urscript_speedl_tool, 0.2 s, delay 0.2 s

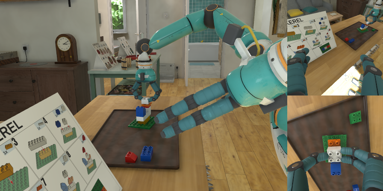R 3 328 1084, 1 100 0, 94 -1 -35, 26, tips 0 -23 129, 12 20 130, -12 20 130. L 85 142 397, -55 58 60, 74 2 67, 126, tips 0 75 145, 12 -74 147, -12 -74 147. Base. Camera 423, -1 27 96, 100 3 0

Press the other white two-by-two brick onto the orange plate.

speedl(in_tool([0.000, 0.000, 0.037, 0.00, 0.00, 0.00]), a=5) # right
rq_move(233) # right
set_thumb([0.000, 0.000, 0.000]) # right
set_index([0.000, 0.000, 0.000]) # right
set_middle([0.000, 0.000, 0.000]) # right
speedl(in_tool([0.000, 0.000, 0.000, 0.00, 0.00, 0.00]), a=5) # left
rq_move(0) # left
set_thumb([0.000, 0.000, 0.000]) # left
set_index([0.000, 0.000, 0.000]) # left
set_middle([0.000, 0.000, 0.000]) # left
set_base([0.000, 0.000, 0.00])
